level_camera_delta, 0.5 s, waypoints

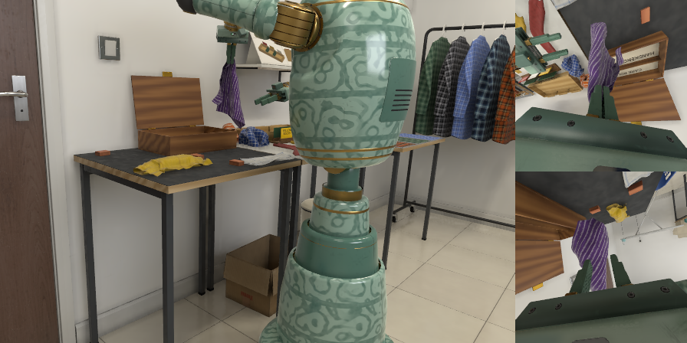R 15 81 1621, -79 34 -51, 55 1 -84, 34. L -107 -74 1567, -9 91 42, -98 1 -22, 2. Base. Camera 1094, 1 22 98, 100 -4 0

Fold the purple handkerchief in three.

R497497495499511500500 L492498510500471501501 B500500500
